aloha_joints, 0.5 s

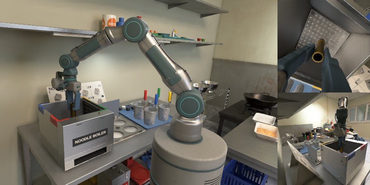R joints -47 36 86 0 58 110, 449 451 230, 0 0 -100, 89 45 0, 27. Torso joints 197. Base. Camera -539 642 602, 82 -51 -27, -51 -86 6
[-0.821, 0.633, 1.495, 0.002, 1.012, 1.922, 0.30, 0.197, 0.000, 0.000, 0.000]

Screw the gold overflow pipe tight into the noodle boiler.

[-0.810, 0.612, 1.536, 0.000, 0.993, 2.816, 0.01, 0.197, 0.000, 0.000, 0.000]
